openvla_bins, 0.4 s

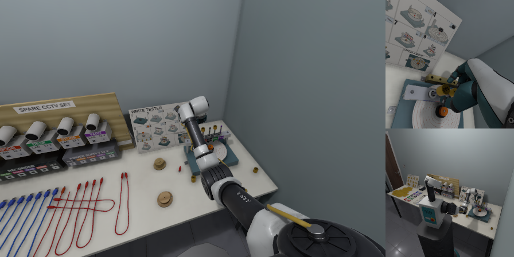R 25 -9 807, 3 79 62, 5 -62 79, 20, tips 15 23 124, 15 71 126, 6 44 73, -10 40 66, -21 39 59. Base. Camera 736, 0 -78 -62

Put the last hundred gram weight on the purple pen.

170 134 113 128 157 151 55 128 128 128 128 128 128 128 128 129 128 128 128 128 128 128 128 128 128
